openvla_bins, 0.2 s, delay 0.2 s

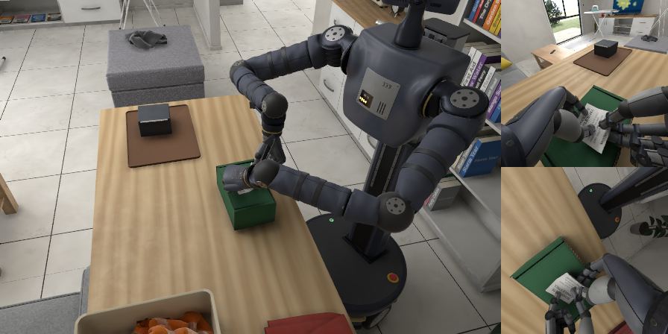R 17 16 1190, -56 82 10, 63 35 70, 6, tips 15 38 125, 24 59 126, 8 58 127, -10 43 56, -22 42 51. L -30 44 1188, 12 33 94, 96 21 -20, 11, tips 17 -27 125, 16 -62 125, 6 -44 75, -10 -40 66, -22 -39 59. Base. Camera 927, 3 -74 -67

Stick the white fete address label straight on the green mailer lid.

149 120 128 128 128 128 105 128 128 128 127 127 128 127 126 128 128 128 131 127 128 127 128 128 128 128 128 128 45 128 125 128 128 128 128 128 128 128 128 128 128 128 128 128 128 128 128
